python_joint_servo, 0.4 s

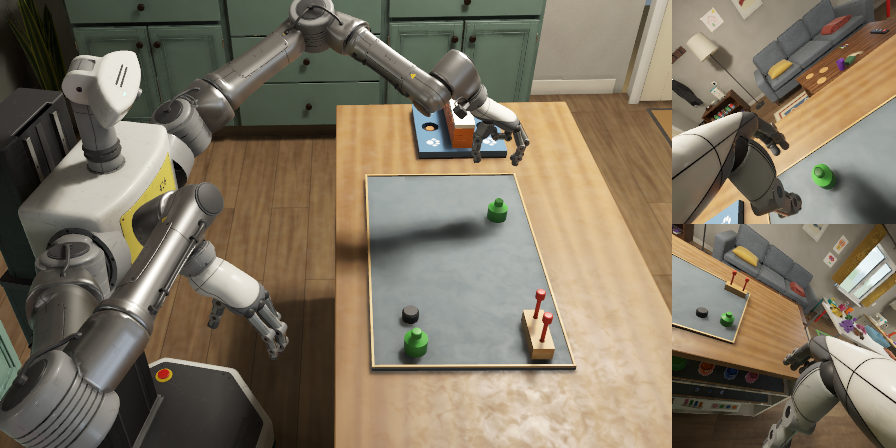R joints 94 82 -52 144 -90 99 -85, 378 -219 196, 0 0 -100, 98 -21 0, 104, tips 9 -10 133, 25 112 135, 7 113 135, -11 113 131. L joints 103 75 -106 94 78 -51 60, 758 413 159, 1 0 -100, -98 -20 -1, 65, tips 12 -10 134, 26 -91 136, 6 -92 136, -11 -43 71. Torso joints 558. Base. Camera 699 -944 1052, -17 75 -63, 98 21 -2
right.servo_j([1.638, 1.430, -0.912, 2.515, -1.569, 1.726, -1.486])
right.gripper.move(0.104)
right.move_thumb(0.009, -0.010, 0.133)
right.move_index(0.025, 0.112, 0.135)
right.move_middle(0.007, 0.113, 0.135)
right.move_ring(-0.011, 0.113, 0.131)
left.servo_j([1.800, 1.307, -1.852, 1.636, 1.366, -0.889, 1.039])
left.gripper.move(0.065)
left.move_thumb(0.012, -0.010, 0.134)
left.move_index(0.026, -0.091, 0.136)
left.move_middle(0.006, -0.092, 0.136)
left.move_ring(-0.011, -0.043, 0.071)
torso.move(0.558)
base.move(0.000, 0.000, 0.000)

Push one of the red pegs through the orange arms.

right.servo_j([1.637, 1.430, -0.912, 2.516, -1.570, 1.725, -1.485])
left.servo_j([1.829, 1.121, -1.842, 1.604, 1.338, -0.944, 1.197])
left.gripper.move(0.066)
